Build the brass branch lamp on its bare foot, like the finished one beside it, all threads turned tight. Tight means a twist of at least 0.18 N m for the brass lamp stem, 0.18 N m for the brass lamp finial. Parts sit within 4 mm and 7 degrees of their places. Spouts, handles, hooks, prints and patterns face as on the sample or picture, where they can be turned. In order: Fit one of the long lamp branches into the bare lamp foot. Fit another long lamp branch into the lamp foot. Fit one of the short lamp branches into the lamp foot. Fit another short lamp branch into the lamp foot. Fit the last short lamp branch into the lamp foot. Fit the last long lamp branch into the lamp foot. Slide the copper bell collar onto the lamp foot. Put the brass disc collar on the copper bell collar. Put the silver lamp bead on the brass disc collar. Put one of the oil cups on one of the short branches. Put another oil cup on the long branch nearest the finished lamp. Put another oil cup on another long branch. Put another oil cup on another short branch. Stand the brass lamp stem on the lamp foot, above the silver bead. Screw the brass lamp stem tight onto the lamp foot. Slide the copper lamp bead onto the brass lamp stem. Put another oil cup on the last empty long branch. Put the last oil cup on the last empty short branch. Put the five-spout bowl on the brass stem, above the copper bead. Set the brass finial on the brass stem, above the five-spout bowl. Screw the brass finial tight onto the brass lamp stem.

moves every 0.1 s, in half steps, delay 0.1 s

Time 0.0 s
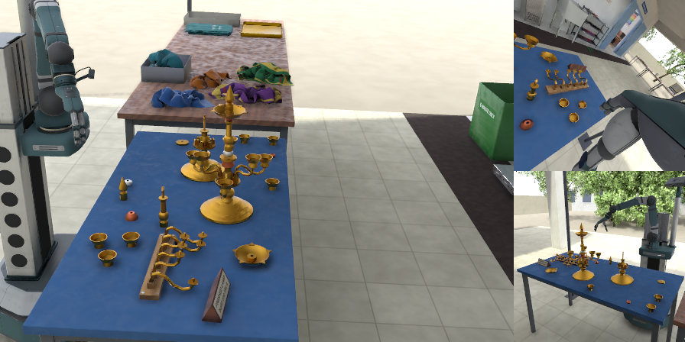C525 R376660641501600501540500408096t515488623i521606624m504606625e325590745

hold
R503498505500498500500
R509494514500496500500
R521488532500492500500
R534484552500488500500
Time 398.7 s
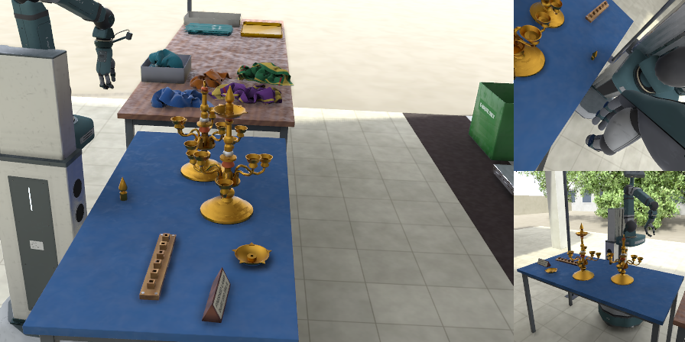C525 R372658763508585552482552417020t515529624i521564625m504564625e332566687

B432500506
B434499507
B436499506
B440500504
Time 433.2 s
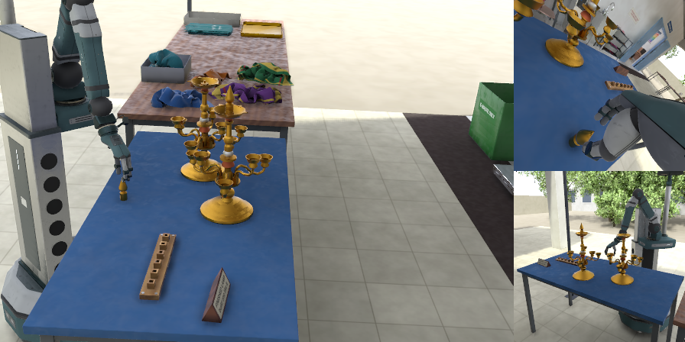C525 R398713681500600500560500420044t515517624i521576625m504577625e360576725

R500544500
R500544500
R500542500
R500536500
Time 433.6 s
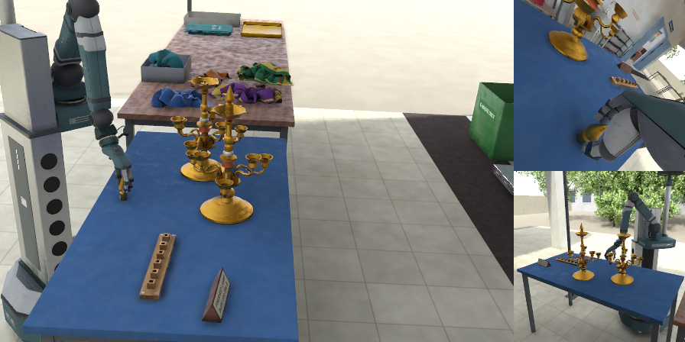C525 R398723681500600500560501420044t515517624i521576625m504577625e366583717

R498530500
R498524502
R500516500
R500508500
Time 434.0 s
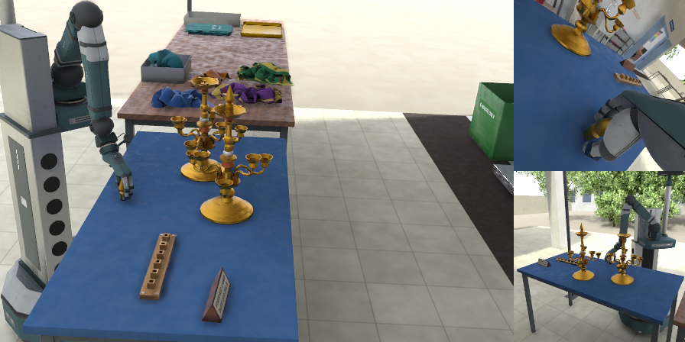C525 R398729681500600500560500420044t515517624i521576625m504577625e370589712

hold
R500500500
Rt500505500i500495500m500495500
hold
Rt500505500i500495500m500495500
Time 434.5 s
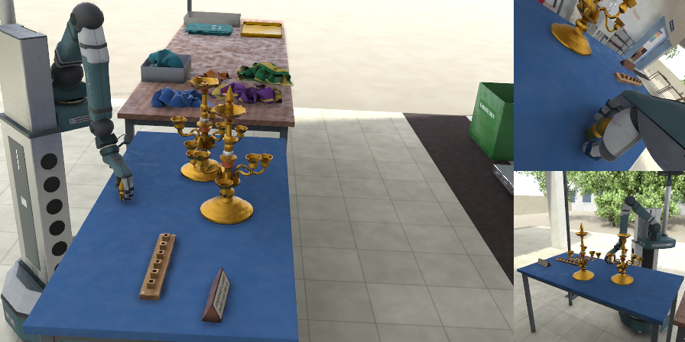C525 R398730681500600500560500420043t515518624i521575625m504576625e370590712

Rt500504500i500495500m500495500
Rt500504500i500495500m500495500
Ri501495500m500495500
Rt500504500i501494500m500495500
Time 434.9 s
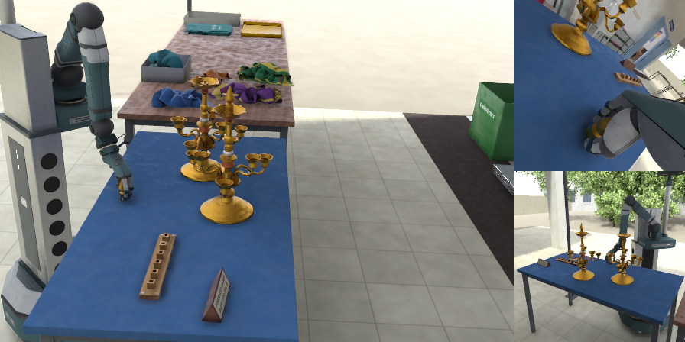C525 R398730681500600500560500420030t515524624i521568626m504569625e370590712

Rt500504500i500495500m500495500
Rt500504500i500494500m500495500
Rt500504500i500496500m500495500
Rt500499500i500499500m500494500
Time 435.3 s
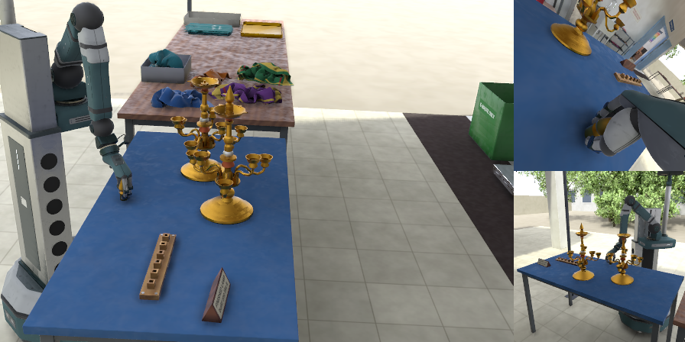C525 R398730681500600500560500420020t515528624i521563626m504563626e370590712

Rt500502499i500497499m500499499
Rt501508498i499494498m500499499
Rt501514496i499491497m500498498
R500498500t501513497i499492498
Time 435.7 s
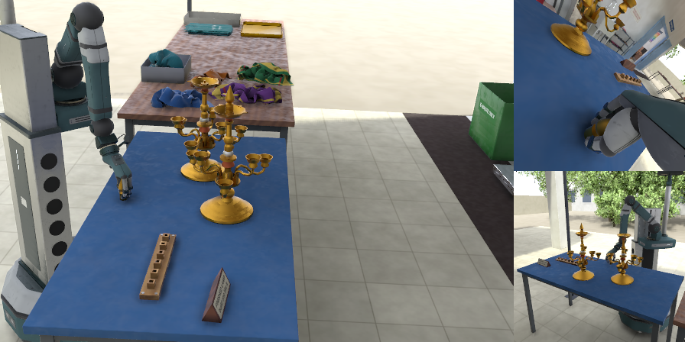C525 R398730681500600500560500420019t515527624i521560626m504561625e370590712

R500494500
R500490500m500496499
R500486500i500491497
R500482500m501496498
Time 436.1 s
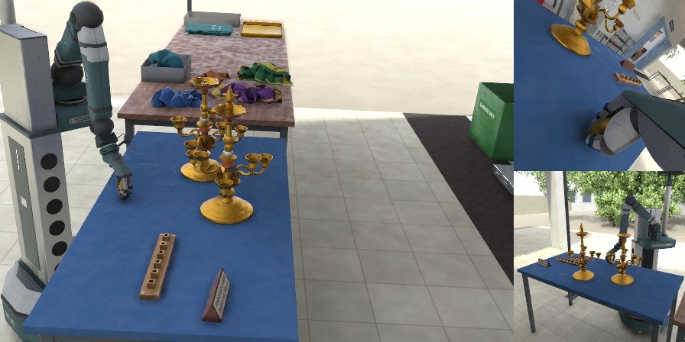C525 R398729681500600500560500420017t515529624i521560626m504561625e370589712

R500472500t501512497
R498466500t501514497i499491497m501495498
R500466500t501515496i499490496m500495498
R500474500
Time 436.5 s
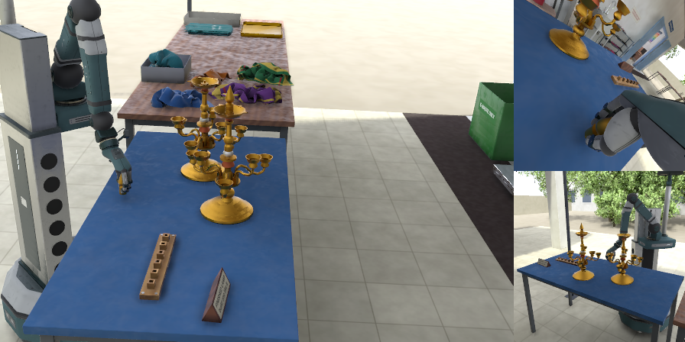C525 R398723681500600500560500420017t515529624i522560626m504561625e367584716

R500486500
R500494500500500500500
R500498500
hold
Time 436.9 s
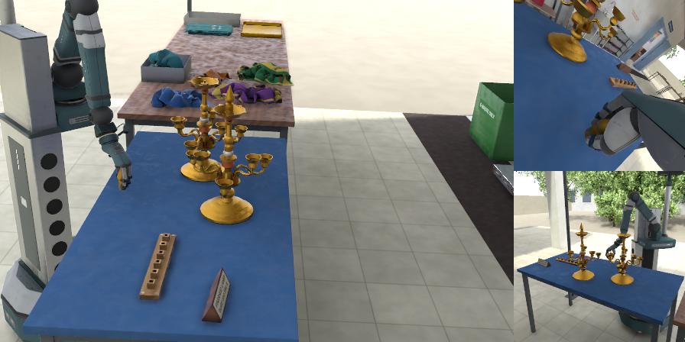C525 R398720681500600500560500420016t515529624i521559625m504561625e365582719

R500498500
R502488502
R508474507
R513452513502498498500
R519430520502496498500
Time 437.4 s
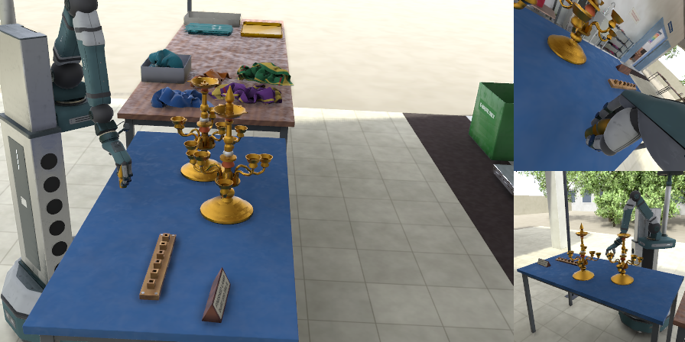C525 R399717681500600500560500420016t515529624i521559625m504561625e364580721

R526406525502494498500
R534390531503492497500t503515496
R537384537503492497500
R539384538503490497500
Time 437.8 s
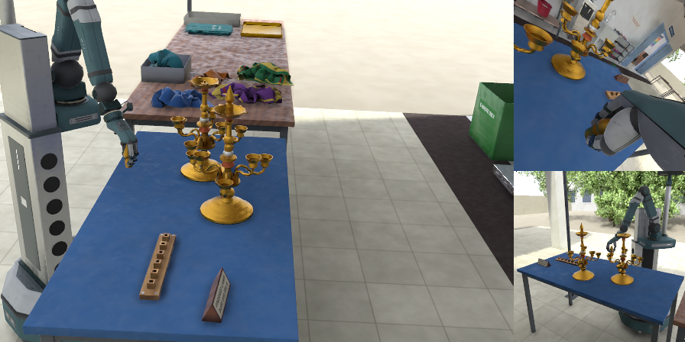C525 R405694688502600502564500423016t515529624i521559625m504561625e349567745

R544384540503490497500
R546384541503490497500
R549388545503488497500
R552390548506488499500
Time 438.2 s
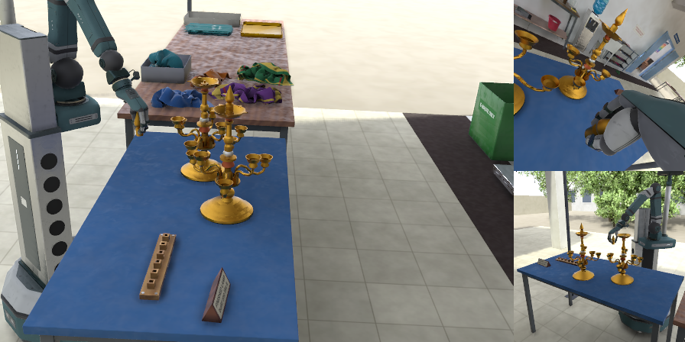C525 R413672695504600504569500428016t515529624i521559625m504561625e337564757

R556394551506486499500
R560398556503484497500
R565402561503482497500
R570410566504482499500
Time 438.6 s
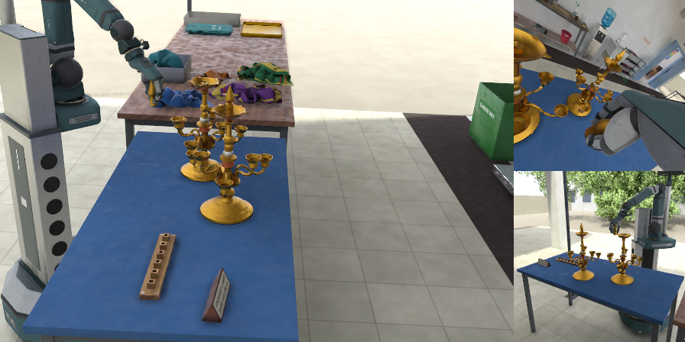C525 R424649705505600507576501435016t515529624i521559625m504561625e329565764

R578420573504478499500
R583432580502476500500
R590448584500472500500
R594464590498470500500
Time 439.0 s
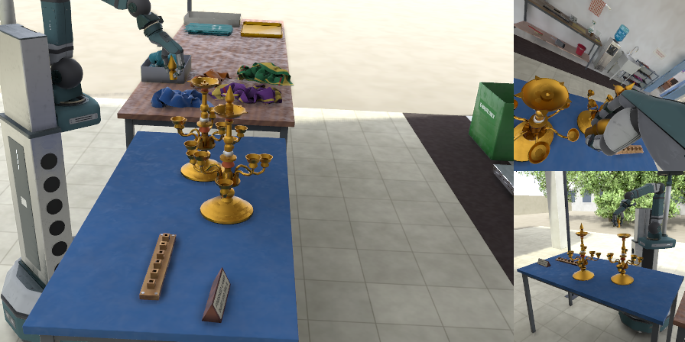C525 R439631720504600509586502448016t515529624i521559625m504561625e331564762

R592488590496466501500
R584508584492466502500
R559532561492472502500
R533548536492478502500
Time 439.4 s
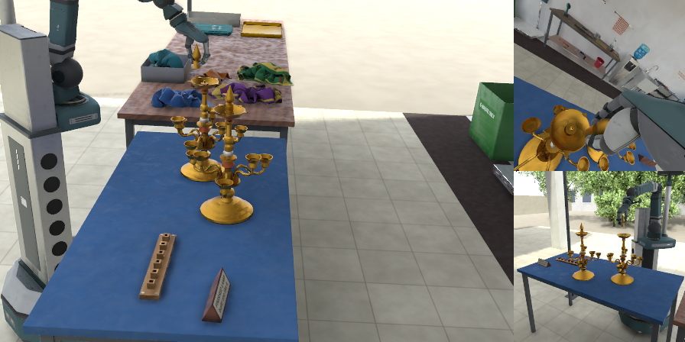C525 R458627737500600506596502471016t515529624i521559625m504561625e343565758

R514544517
R506534507
R501518504
R500504502
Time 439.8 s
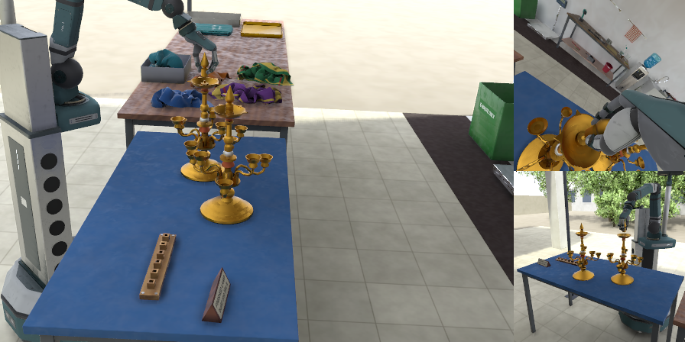C525 R462637742499600502598502480016t515529624i521559625m504561625e349566758

hold
hold
R500504500
R500508500
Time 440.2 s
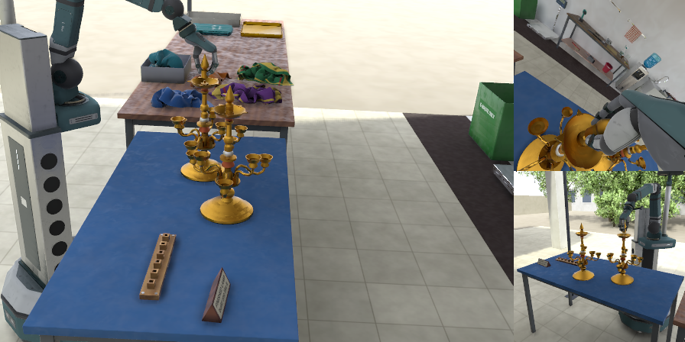C525 R462637742499600502598502480016t515529624i521559625m504561625e349566758

R500510500500498502500
R502508500
R502508500
R500506502500500500500
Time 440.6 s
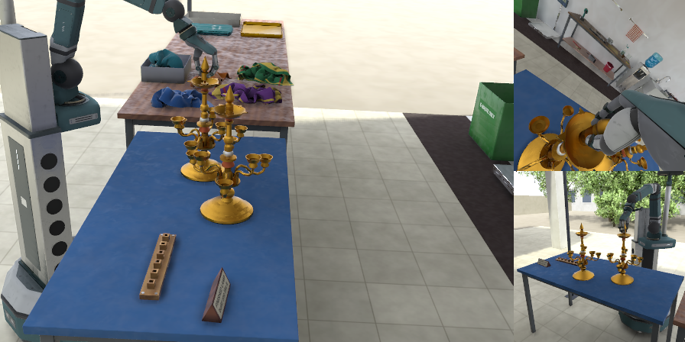C525 R462639742498600502598503480016t515529624i521559625m504561625e350566758

R498504500t501516495i499491497
R498502498
hold
R501502496
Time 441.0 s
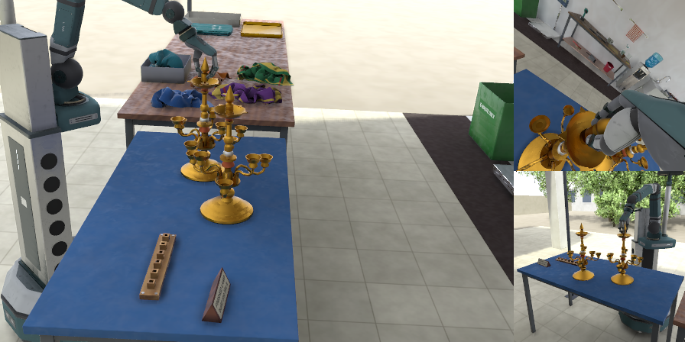C525 R462640742498600502598503480016t515529624i521560625m504561625e350566758

R502502498
R502500502
hold
R500500500
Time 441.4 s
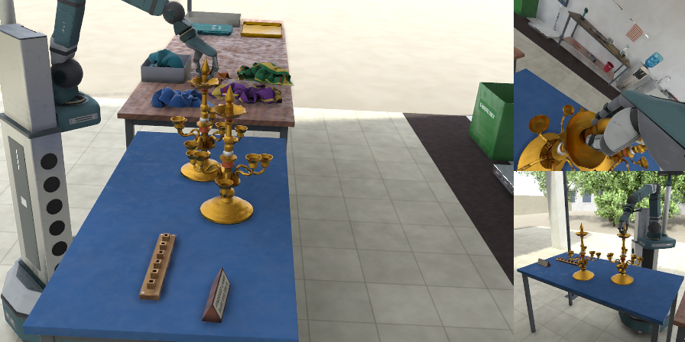C525 R462641742498600502598503480016t515529624i521560625m504561625e350566757

R498504500
R498506500
hold
hold
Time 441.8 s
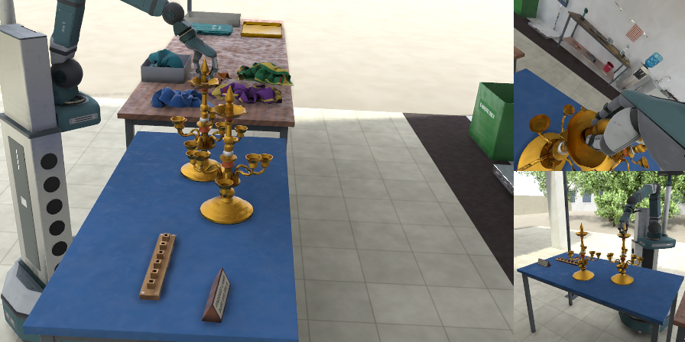C525 R462641742498600502598502480017t515528624i521560626m504561625e350566757

Rt501508498i500495499m500497499
Rt500501500i500500501m500500501
Rt500498500i500502500m500502500
Rt500496500i500504500m500504500
Rt500490499i500513499m500512499
Rt500489500i500514500m500512500
Rt500494500i500510500
Rt500499500
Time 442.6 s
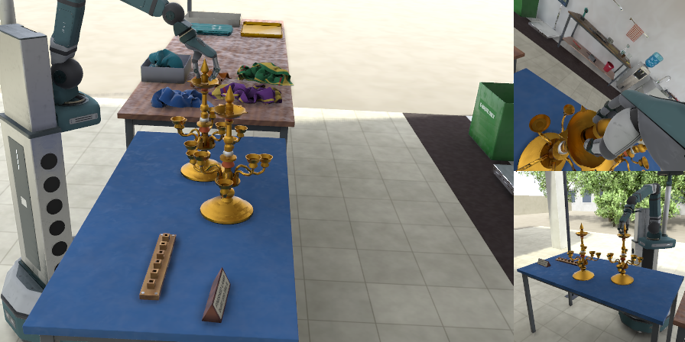C525 R462641742498600502598503480036t515520624i521571626m504571625e350566757

hold
hold
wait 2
R502498500499498506500
R502494500500494516500
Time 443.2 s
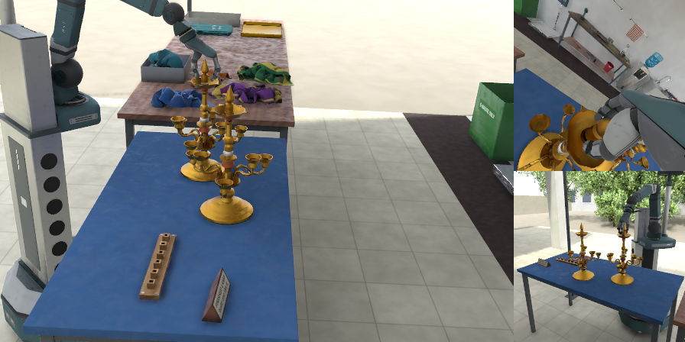C525 R462641742497600502598503481041t515519624i521575626m504575625e350566757

R506490501499488531500
R506486501499482543500
R506484501499478551500
R504482501502472555500
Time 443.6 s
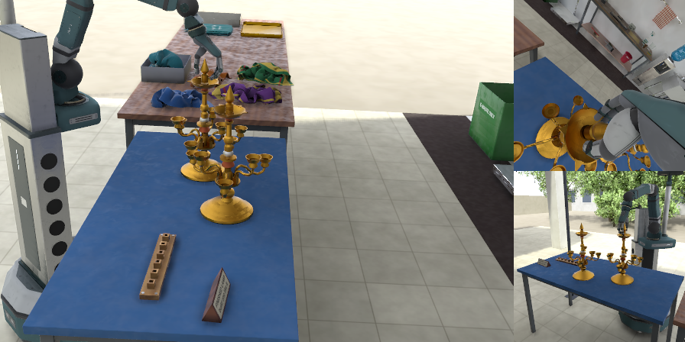C525 R462639742471596500595529491041t515519624i521575626m504575625e360569756

R505486503501462549500
R503490503500450537500
R497492505499432523500
R495494507498416511500
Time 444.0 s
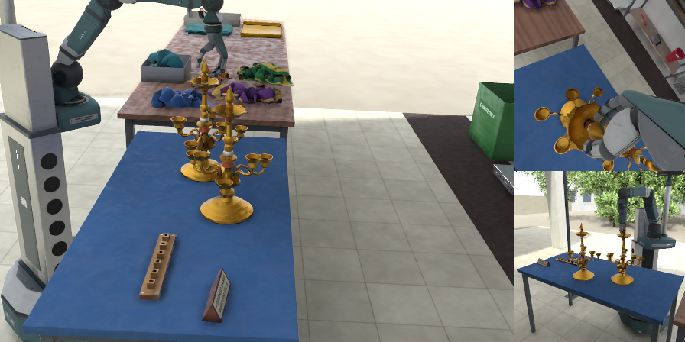C525 R462635742445582484579557520041t515519624i521575626m504575625e379578753

R493498508499406504500
R493500506498398502500
R493498504500394502500
R490498502500396500500
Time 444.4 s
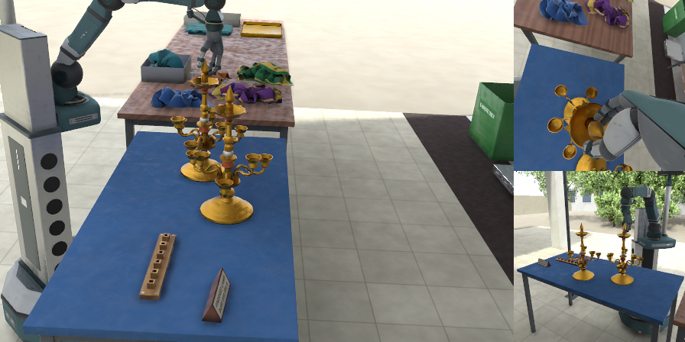C525 R461635742468580449543560567041t515519624i521575626m504575625e381578755

R490500500500396500500
R491500498500394500500
R493500497500394500500
R493500495500396500500
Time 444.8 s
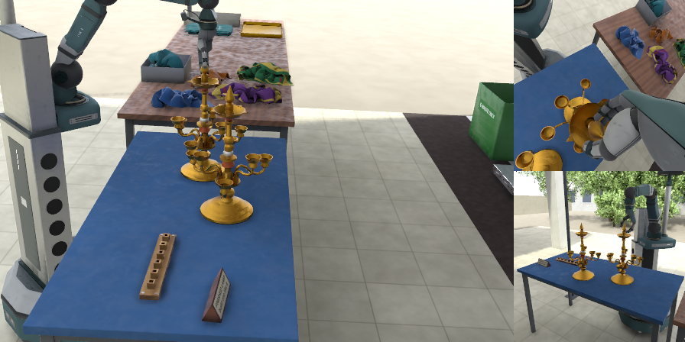C525 R461635741515580441482560578041t515519624i521575626m504575625e375575757

R493500495500402502500
R495500495500410502500
R497500495500424500500
R499498494500440500500
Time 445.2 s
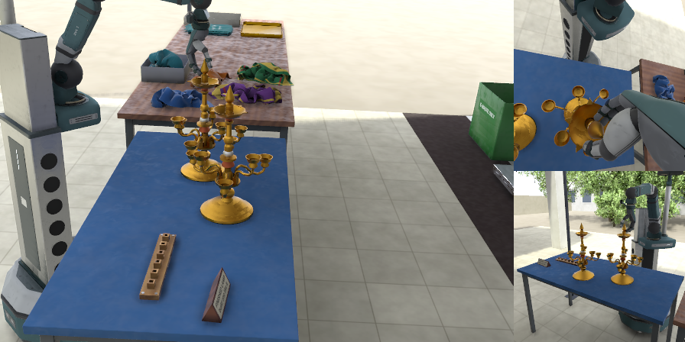C525 R461635741549580465435560546041t515519624i521575626m504575625e369572757

R499500496500460500500
R500500498500476500500
hold
R500500500500498500500
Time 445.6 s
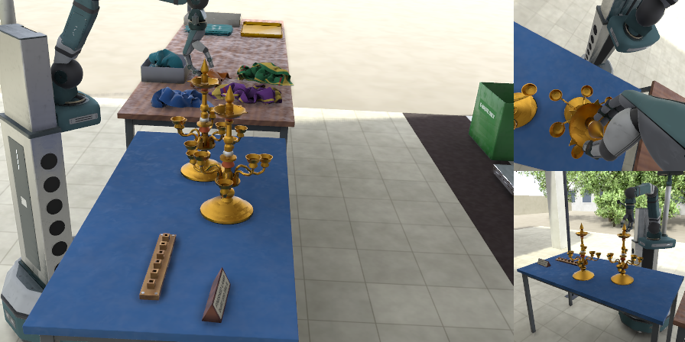C525 R461634741557580480425560527041t515519624i521575626m504575625e366571757

hold
R500500500
Rt500505501i500494500m500495500
hold
R500498500500504500500t500505500i500494500m500495500
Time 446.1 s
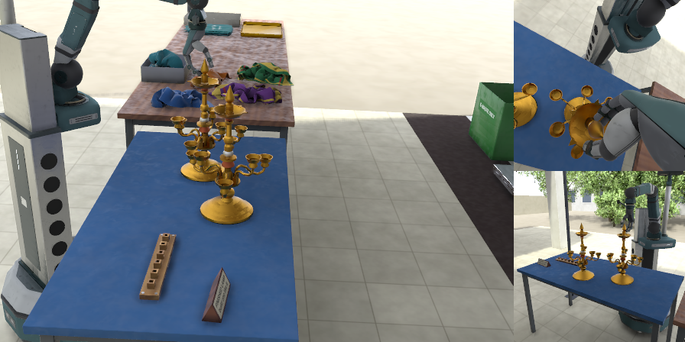C525 R461635741557580480425560527036t515521624i521572626m504572625e366571757

R500498502500522500500t500501500i500498500m500499500
R503500503500548500500t501506499i499495499m500498499
R505500505500576500500
R508500507500600500500m500497499
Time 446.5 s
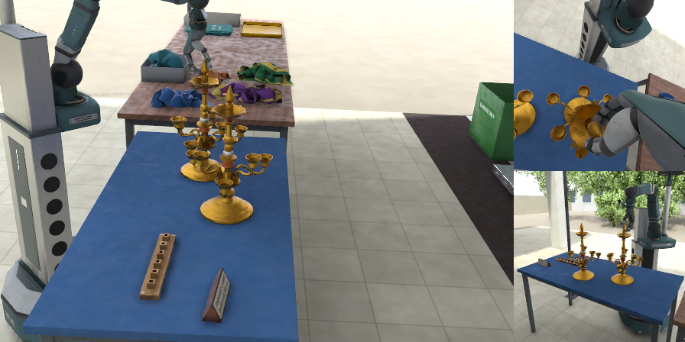C525 R461634741552580470431560540031t515524624i521569626m504572626e367571757

R510500506500608500500t500503499
R511500506500610498500t500504499i500495499
R511500504500612498500t500505498m500497499
R512500499500612498500i500494498m500496499
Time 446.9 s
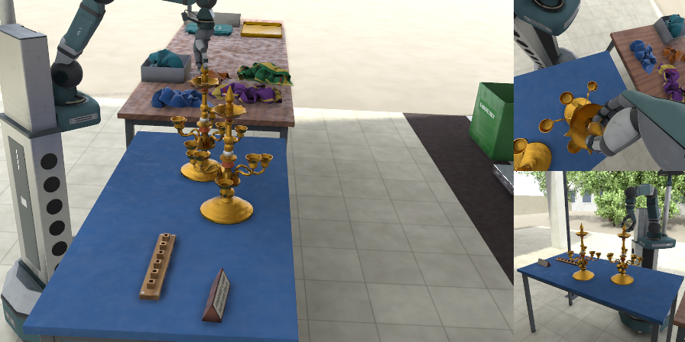C525 R461634741515580442479560577027t516528624i521568626m504571625e374574757

R512500497500610500500t501506498i499493498
R509500496500610500500t501507498
R509500494500610498500t501508498i499492498m501496499
R506500490500610498500t501510498m501495499
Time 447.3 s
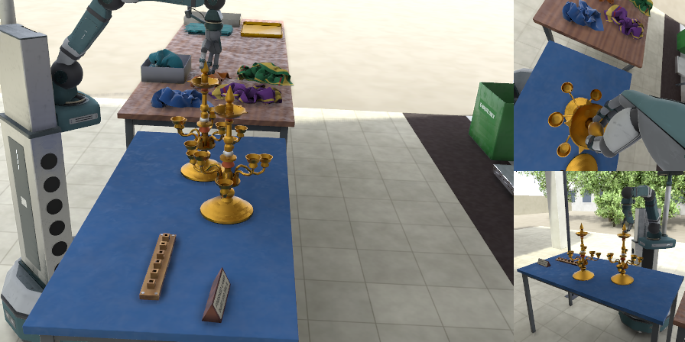C525 R461634742466580450544560567026t515528623i521568625m504571625e381579756

R506500490500610500500i499491497
R504500489500612500500t501511497i499490497
R499500488500612500500i499491497
R497500488500610500500t501510498
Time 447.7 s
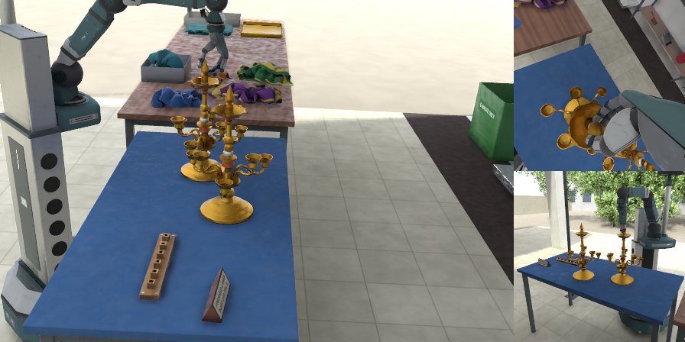C525 R462635742440580492579560511026t516528624i521568625m504570625e383580753

R496500491500610500500i499491498
R494500491500610500500
R492500492500610500500
R490500494500610502500t500509498i499492498m500496499
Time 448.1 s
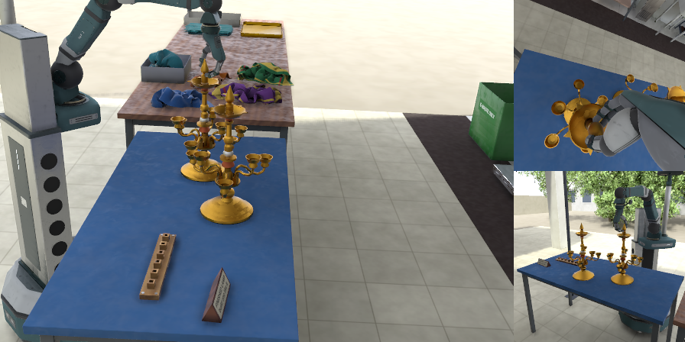C525 R462635741454580539561560448026t516528624i521568625m504571625e379578751

R489500496500610502500t500507498i499493498
R489500498500610500500t500506498
R488500501500610500500i499494498m501497499
R488500503500610502500t500506498
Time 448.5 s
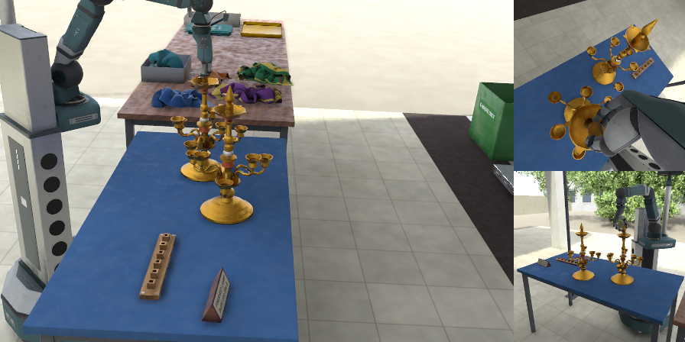C525 R462635741499580560502560420026t515528624i521568625m504571625e371574752

R489500506500610502500t501508498i499493498m501496499
R492500508500610500500t501510498i499492498
R492500510500610500500t501511497i499490498m500495499
R494500510500606500500t501512497
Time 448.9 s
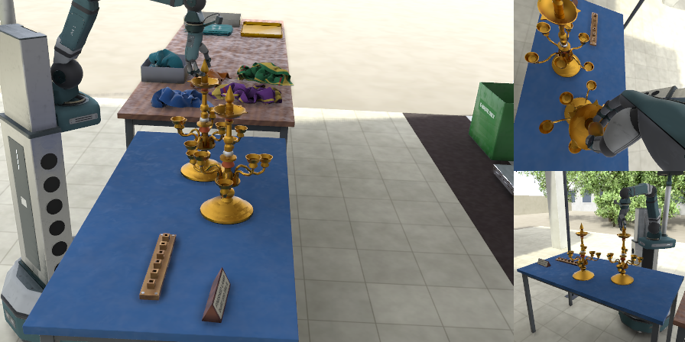C525 R462635740544580541442560445026t516528623i521568625m504571625e366571754

R498500509500588500500t501511497
R500500508500562500500
R501500506500532500500t500506498i500494498m501497498
R501500504500510500500t500498500i500500499m501500499
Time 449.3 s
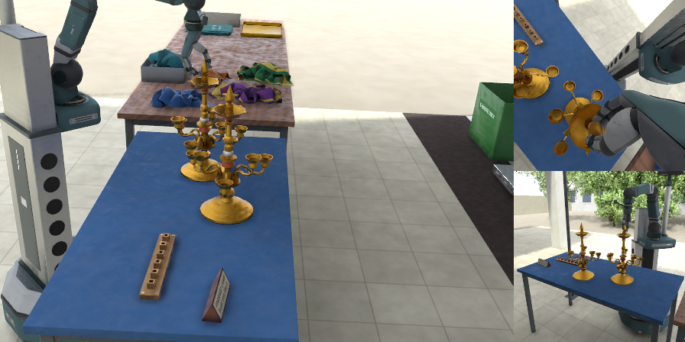C525 R461635741560580506420560493026t516529624i521568625m504571625e365570756

Rt499493501i500504500m500502500
Rt499492501i499505500
Ri499505501
R500500500500496500500t500497500i500502500m500501500
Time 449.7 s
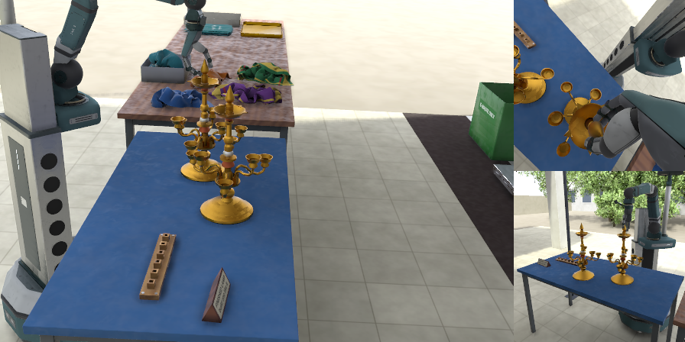C525 R461635741560580503420560496033t515523624i521571625m504572625e365570756

R502500498500476500500
R503500495500452500500
R503500493500424500500
R504500491500402500500
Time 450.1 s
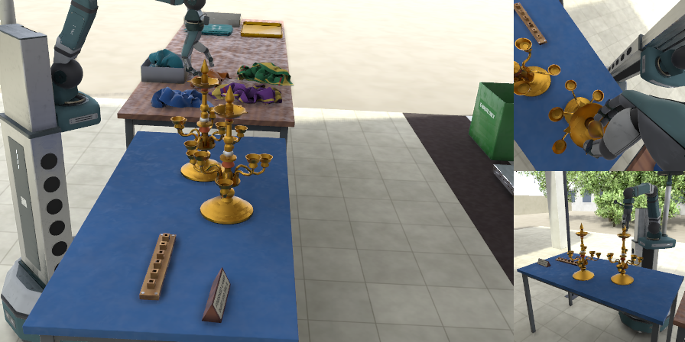C525 R462635741558580514422560481038t515520624i521573625m504573625e365570756

R507500492500392500500
R509500496500390500500
R510500498500390500500
R510500498500390498500
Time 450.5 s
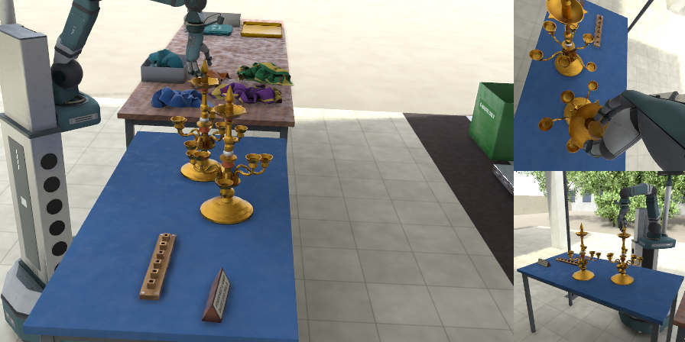C525 R462635741531580551458560432038t515520624i521573625m504573625e368572753

R508500500500390498500
R509500502500390500500
R507500505500388500500
R508500507500388500500
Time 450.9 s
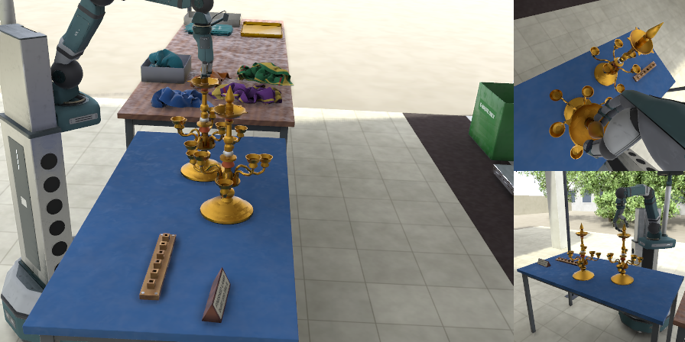C525 R462635741482580558523560424038t515520624i521573625m504573625e374575751

R506500509500390500500
R504500509500390500500
R500500510500390500500
R498500511500390500500
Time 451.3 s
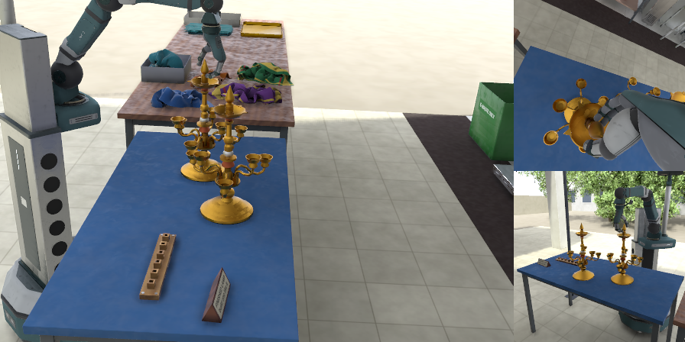C525 R462635741445580525573560467038t515520624i521573625m504573625e381579751

R498500509500390500500
R496500509500390500500
R493500508500392500500
R493498506500392500500
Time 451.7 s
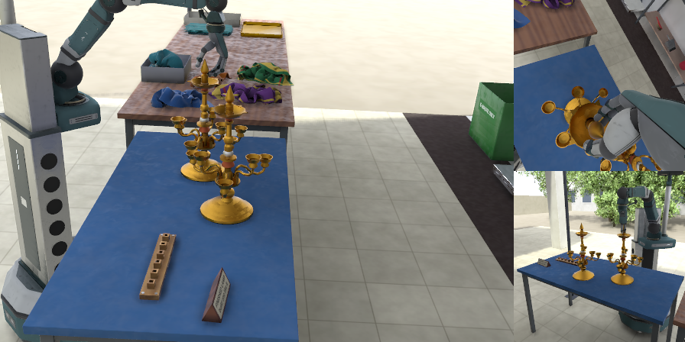C525 R462635742445580476573560532038t515520624i521573625m504573625e383580754

R493498504500390500500
R490500502500390500500
R490500502500390500500
R489500498500390500500
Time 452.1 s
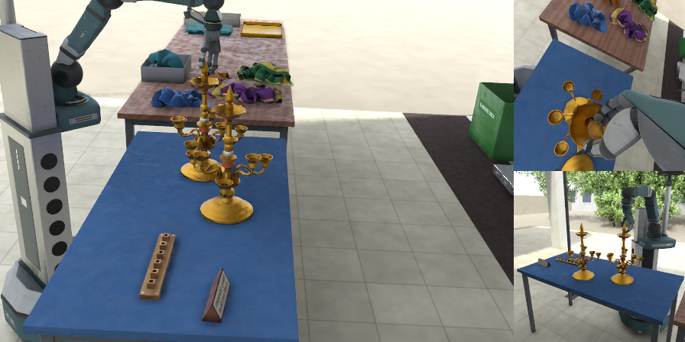C525 R461635741481580443525560576038t515520624i521573625m504573625e379577756

R491500496500390500500
R493498495500390500500
R495498495500390500500
R494500493500394502500
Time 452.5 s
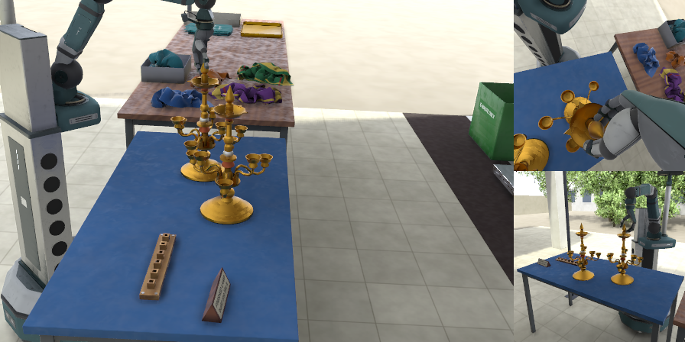C525 R461635741531580448460560569038t515520624i521573625m504573625e371573757

R496500493500412502500
R499500494500438500500
R500500498500468500500
R500500500500490500500
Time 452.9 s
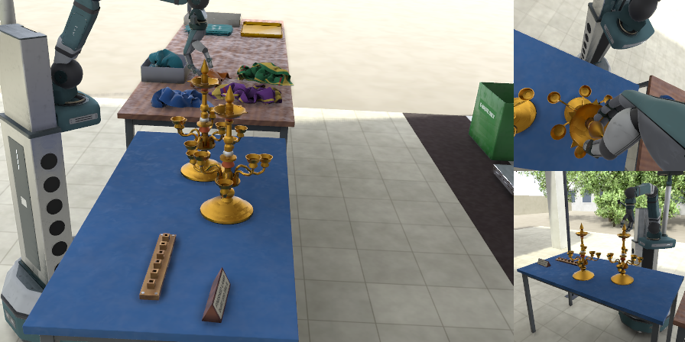C525 R461635741556580477426560530038t515520624i521573625m504573625e367571757

R500500500500498500500
hold
hold
Rt500505500i500496500m500495500
hold
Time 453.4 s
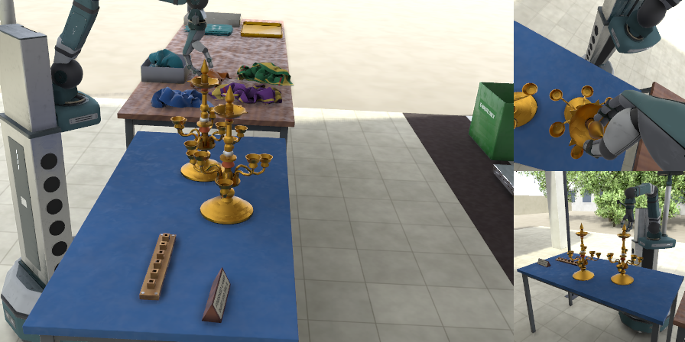C525 R461635741557580480425560526038t515520624i521573625m504573625e366571757

Rt500505500i500496500m501500500
Rt500501500i500499500m500499499
Rt501505499i500497499m500497499
R500500498
hold
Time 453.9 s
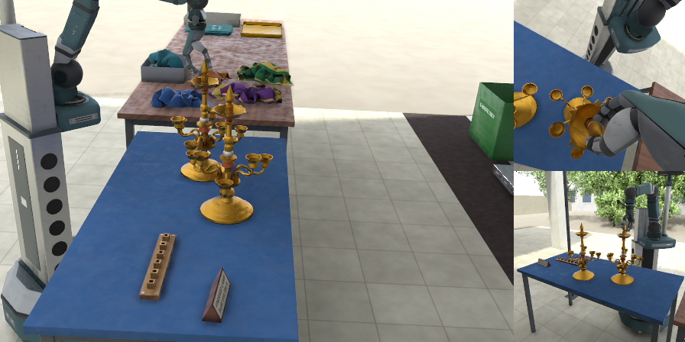C525 R461635741557580480425560526029t515527624i521570625m504571625e366571757

hold
R502500500500504500500t500504499i500497499
R502500502500524500500t500505499i500496499
R503500503500548500500t500506498m501497499
R503500505500576500500t501507498i499495499m501496499
